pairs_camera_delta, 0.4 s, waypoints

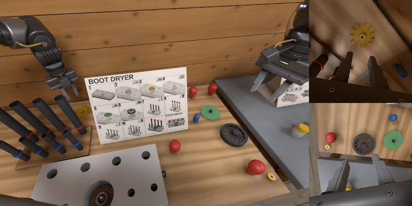R 326 -30 401, 0 69 72, -52 -62 59, 44. L -395 -39 642, 0 69 72, 71 -51 49, 30. Base. Camera 579, 0 -69 -73

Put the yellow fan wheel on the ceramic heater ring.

R: position x=+0 y=+0 z=+0 | L: position x=-5 y=+77 z=+95 rotation rx=+0.5 ry=-2.4 rz=-1.8 | base forward=+0 left=+0 turn_left=+0.0
